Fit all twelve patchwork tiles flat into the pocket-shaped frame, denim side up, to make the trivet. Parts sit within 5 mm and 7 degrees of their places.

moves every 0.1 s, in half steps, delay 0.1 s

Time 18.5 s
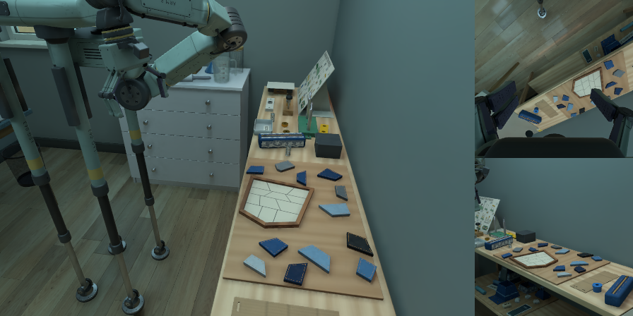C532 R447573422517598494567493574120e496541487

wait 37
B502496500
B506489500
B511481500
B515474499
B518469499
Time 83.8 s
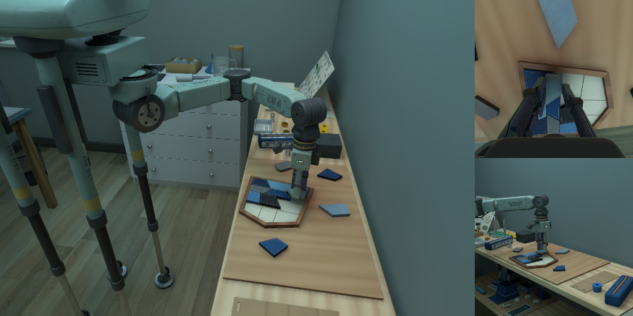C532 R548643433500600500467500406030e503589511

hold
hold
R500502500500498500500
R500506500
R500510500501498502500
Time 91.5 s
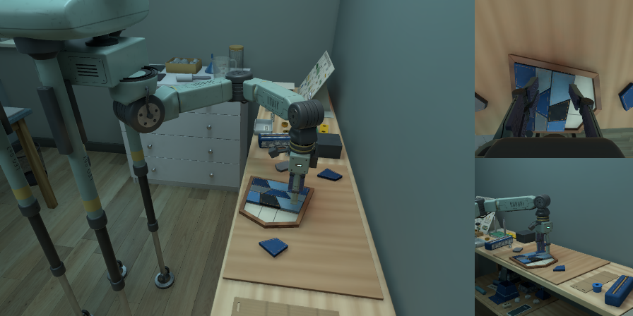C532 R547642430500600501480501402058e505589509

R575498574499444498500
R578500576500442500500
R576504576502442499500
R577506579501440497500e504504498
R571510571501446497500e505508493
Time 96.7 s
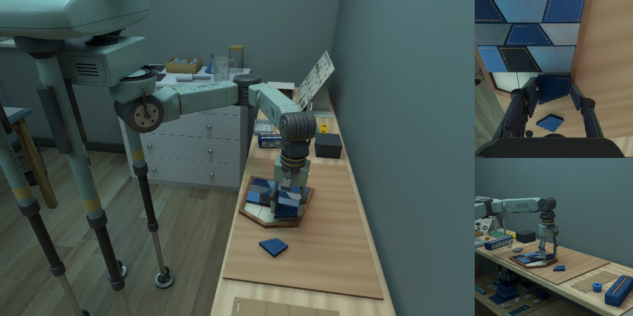C532 R538643413500600500594500467057e511590499

R501514502
R500516500
R500514500
R500510500
hold
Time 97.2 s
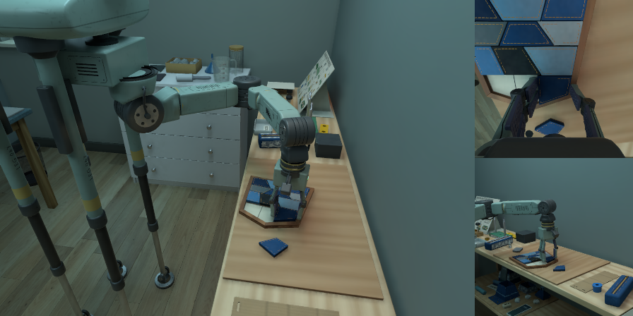C532 R538647414500600500594500467057e511591500

R500502500
hold
hold
R500500500500500500510
R500500500500500500507
hold
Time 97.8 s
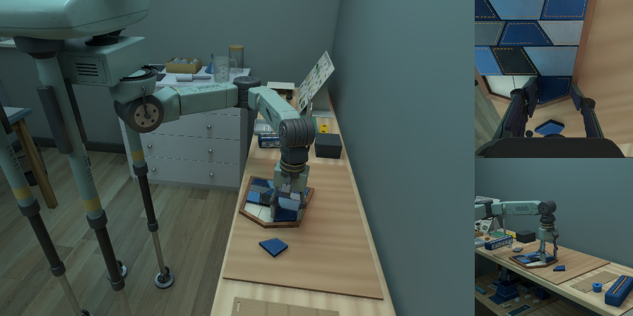C532 R538647414500600500594500467059e511592500

hold
R500498500
R500494500
R499488503
R501482511500502500500
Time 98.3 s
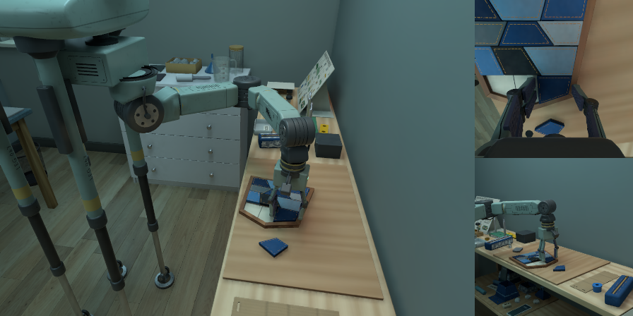C532 R538647414500600500594500467065e511591500

R503476523500508500492
R506476551500518500500
R508480579500526500500e458500558
R512486604500532500500
R514494617500536500500
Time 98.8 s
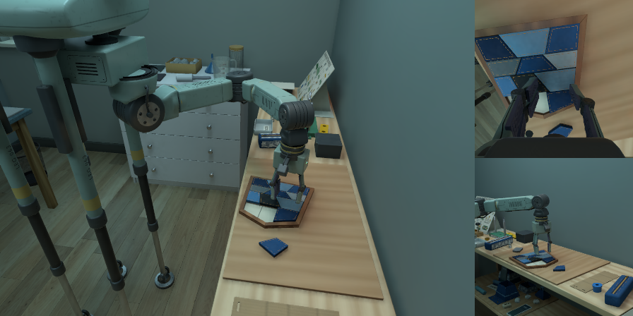C532 R539641427500600500588500453057e505589508

R514500626500540500500
R513502624500540500500
R514506626500542500500e424510558
R513508620503540501500e435514543
R513510611503536501500e443508534
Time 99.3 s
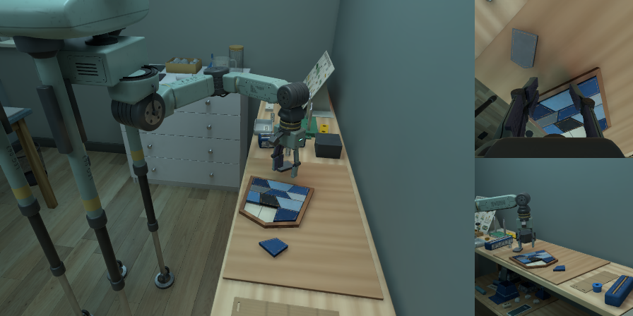C532 R543641462500600499564499423057e485591528

R511512594502530499500
R507516562502520499500
R506514533502512499500
R502510512
hold
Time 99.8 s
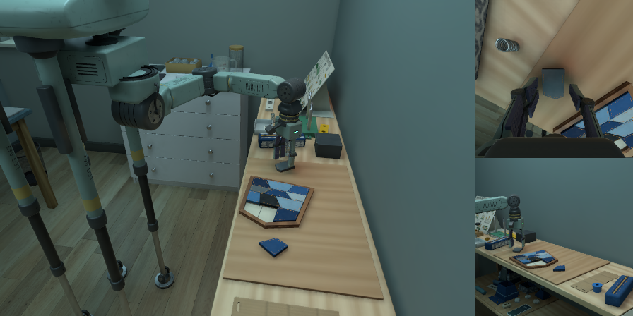C532 R545645480500600500547500412057e473593534

hold
R500506500
R500514500
R500518500
R499516498
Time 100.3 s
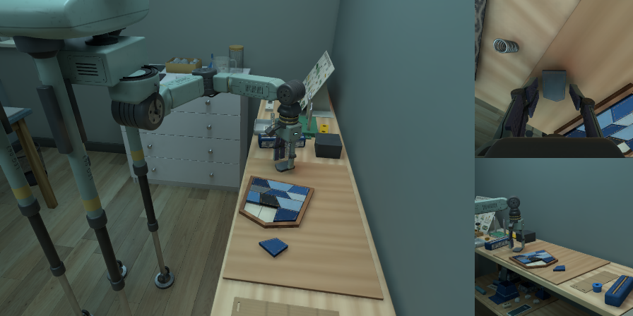C532 R545647480501600500547500412057e473594534

R500510500
R500504500
hold
R500500500500500500482
hold
hold
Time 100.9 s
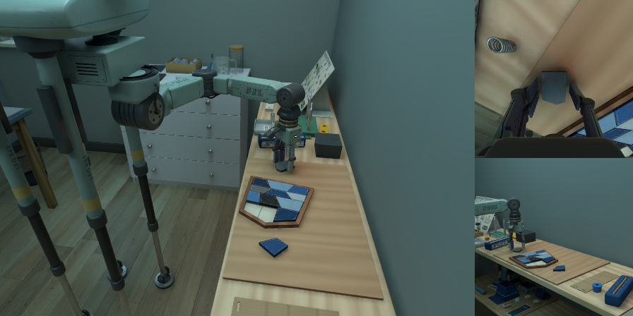C532 R545649480500600500547500412057e473595534

hold
hold
hold
R500498500
R500492500500500500493
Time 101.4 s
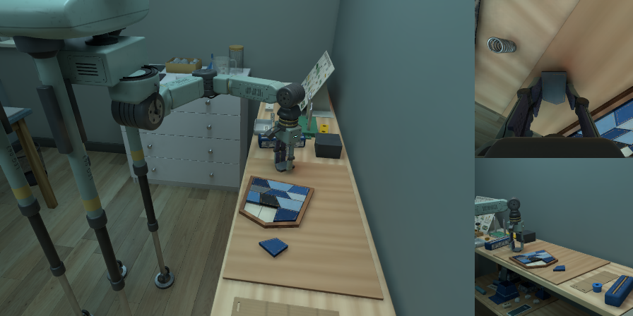C532 R545649480500600500547500412043e473595534

R499484498
R498474492500496500504
R494464480500494500500
R487466457500486500500
R480472436498478501500
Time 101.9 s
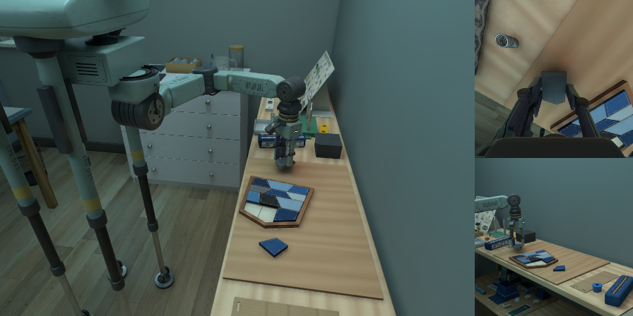C532 R544642477501600500551500414043e474592534

R474484421501474502500
R470492408501470502500e545500474
R469498401498468501500
R467500398497466499500
R468504399498466501500
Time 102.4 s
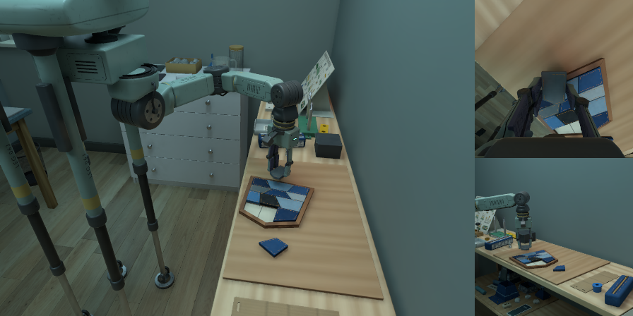C532 R536639453500600500572500431043e484590528

R468504399498466501500
R468506399500466500500
R469506406500468500500
R473508415498470501500
R478510428497476499500
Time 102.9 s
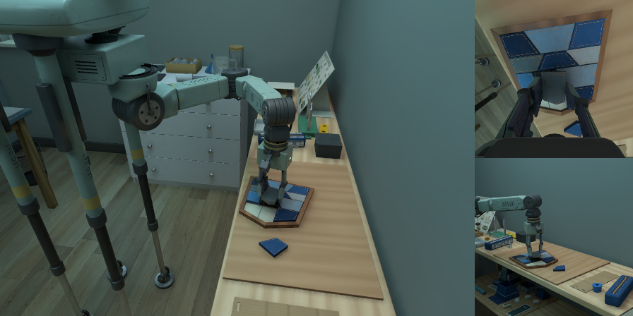C532 R528640426500600501590500456043e501588513

R485512449497484499500
R491512473500490500500
hold
R499502498
R500500500498500501500
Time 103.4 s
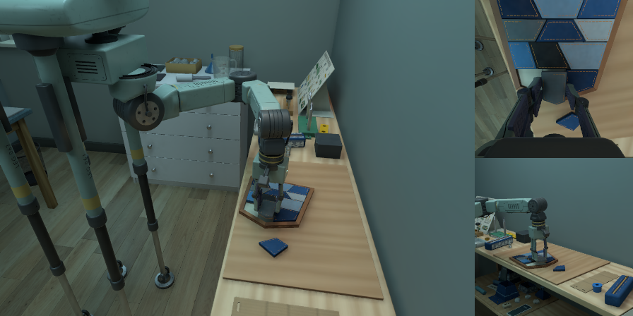C532 R525643416500600501594500467043e508588505

hold
hold
R500504500
R502506499
R502510499
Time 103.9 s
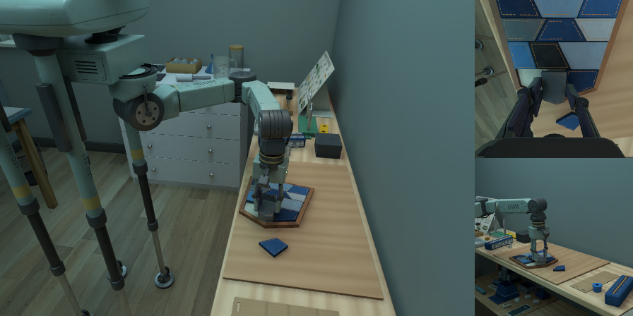C532 R525644416500600500594500467043e508589505

R500512500
R501512502
R501508502
R500504500
hold
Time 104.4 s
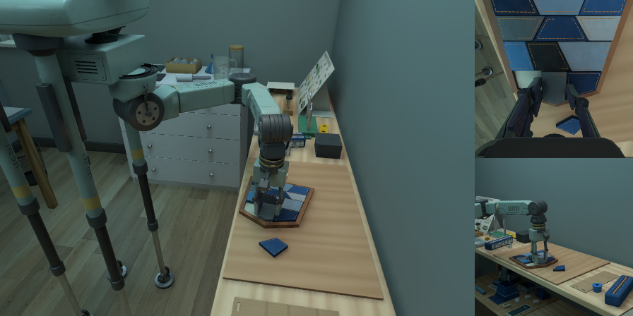C532 R525646416500600500594500467043e508590505

hold
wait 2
R500500500500500500510
R500500500500500500505
hold
hold
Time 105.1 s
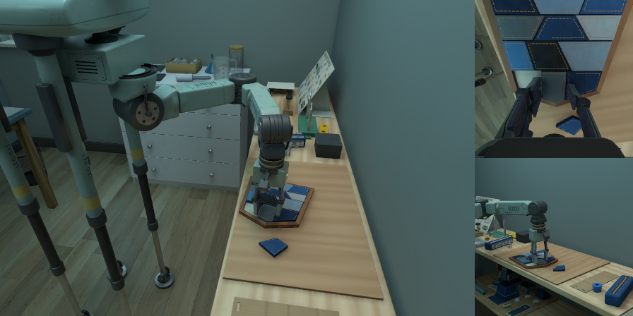C532 R525646416500600500594500467048e508590505

R500498500
R500494500
R500488500500498500500
R501484493500492500500
R501480479500480500513
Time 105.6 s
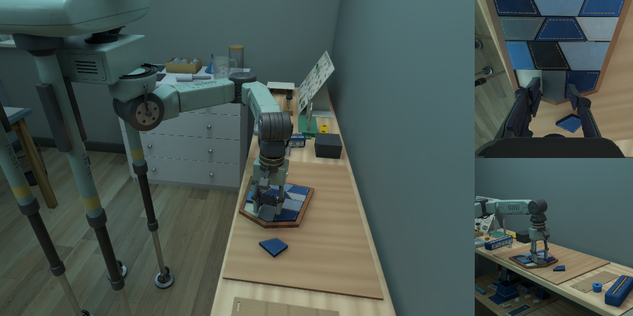C532 R525644416500600500595500468048e508590505

R503480458500458500500
R503484437500436500500
R507494422500422500500
R507504415500414500500
R504510421500418500500e533504424
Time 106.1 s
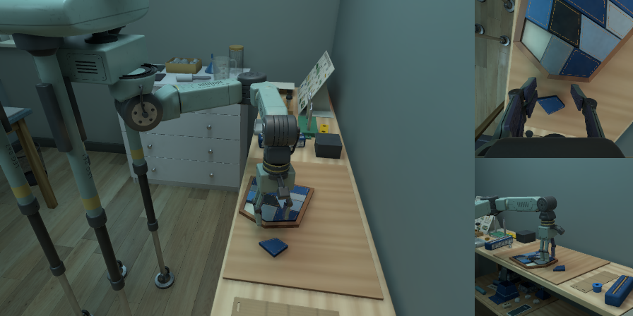C532 R526641400500600500598500521061e515586492

R503512433499430498500
R504518455499452498500
R501518477499474498500
R500512491
hold
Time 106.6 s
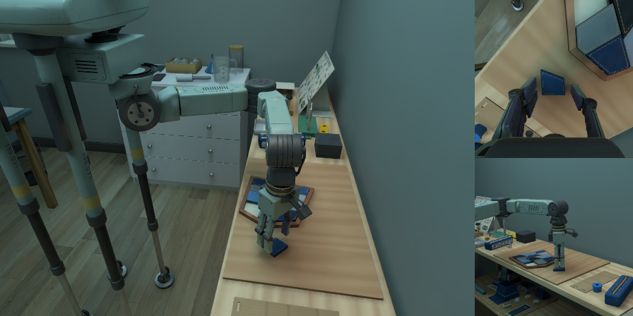C532 R527645387500600501577499564061e521587478

R500500500
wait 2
R500506500
R500514500
R500516500
R500516500
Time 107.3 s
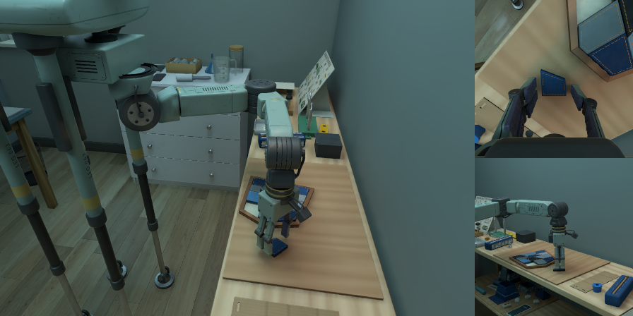C532 R527646387501600500577499564061e521588478

R500510500
R500504500500500500482
hold
hold
hold
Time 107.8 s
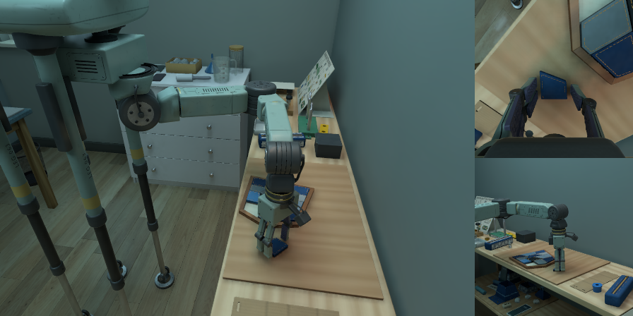C532 R527649387501600500577499564058e521589478

hold
hold
R500498500
R500492500500500500494
R500484500500498500500
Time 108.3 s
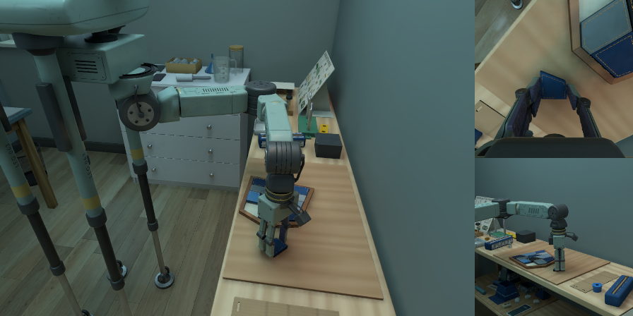C532 R527648387501600500577499564047e521589478

R498472505501492502500
R495466512501480502500
R491466523500458500500
R487474536500438500500
R486484546500422500500
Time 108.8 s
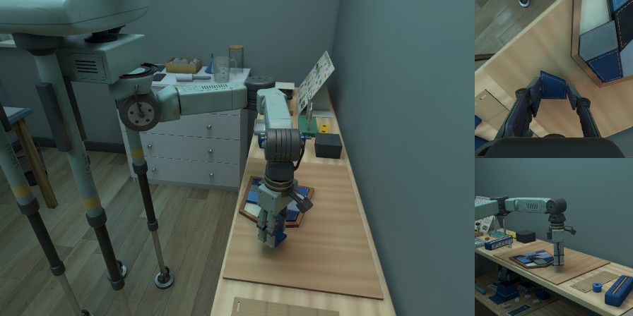C532 R526642389500600500569500572047e520585480

R482492552500410500500e480500556
R480498556498406501500
R481502555501406502500
R481502555501404502500
R480504553501402502500
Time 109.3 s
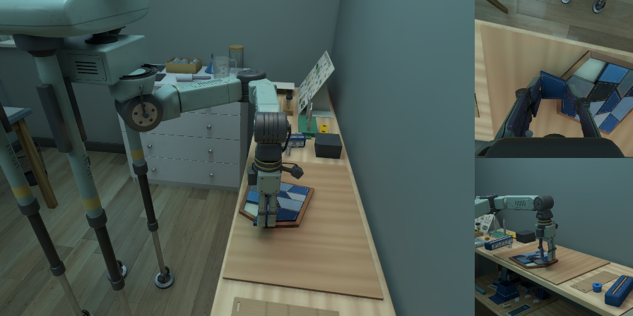C532 R521639404501600500488500599047e514584494

R480506553501404502500e469500552
R480508553500408500500e465502554
R484508547500418500500e467498544
R486510539501432502500e474500532
R491512525501454502500
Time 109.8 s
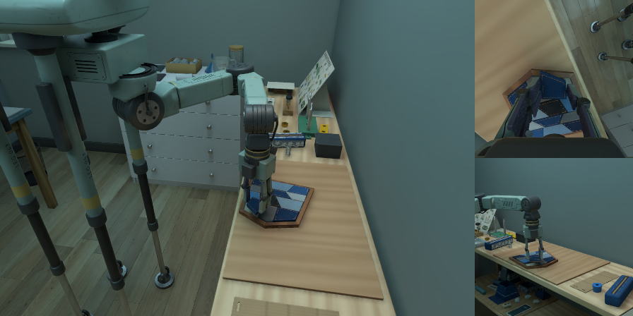C532 R516641418501600500416501554047e505583509

R496510513500476500500
R498508505500490500500
hold
hold
hold
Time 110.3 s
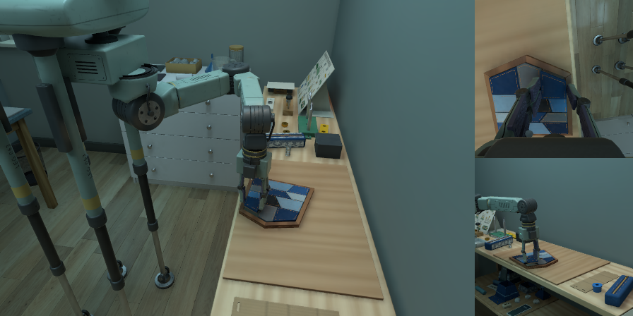C532 R514643422500600500406500533047e502584512

R500504500
R500508500
R500510500
R500510500
R500510500
R500508500
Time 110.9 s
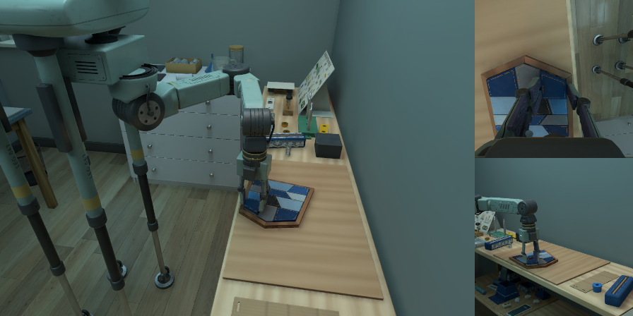C532 R514645422500600500406500533047e502585512

hold
R500502500
hold
hold
R500500500501500502510
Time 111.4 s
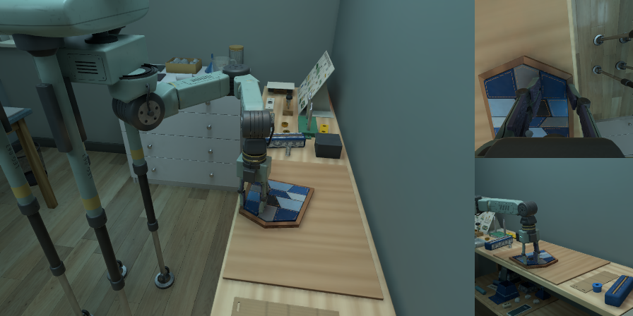C532 R514646422500600500406500533047e502585512

R500500500501500502506
hold
hold
R500498500
R500494500
R501486502
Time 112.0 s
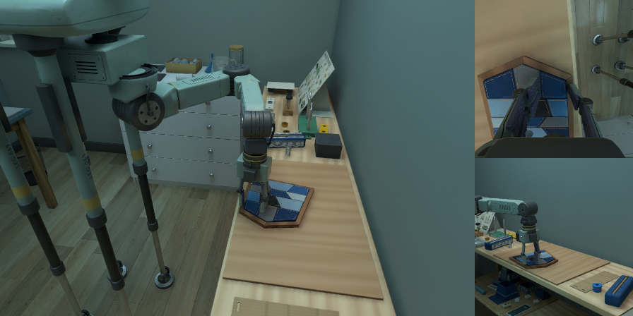C532 R514646422499600500406499533053e503585512

R504470507500500496500
R509454513501500493540
R519442528500500487540
R530432545500500478540
R539430561500500470540e441468551
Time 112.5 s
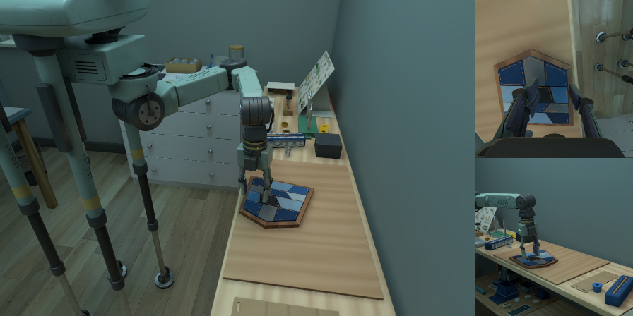C532 R517636425505600500406505533056e499579515

R544432567499500469536e432482556
R547436573500500466500
R546448571500500466500
R541466562500500470500
R534482552500500475500
